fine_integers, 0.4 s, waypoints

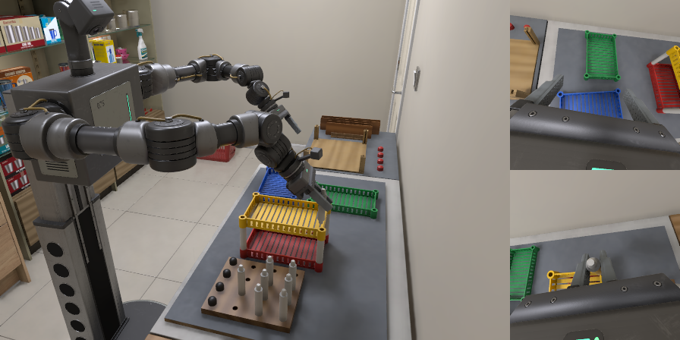R 775 -85 241, 71 2 -71, 4 -100 1, 18. L 614 401 236, 68 -18 -71, -26 -97 0, 110. Base. Camera 788 -986 781, -20 87 -45, 98 22 -1
77539,-8454,24122,-28915,-615,-12011,1829,61370,40058,23626,27918,-3626,11550,11000,0,0,0

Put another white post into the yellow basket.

77898,-8328,23750,-28908,-614,-11993,28,61328,39906,23699,27923,-3641,11555,11000,5,0,-2
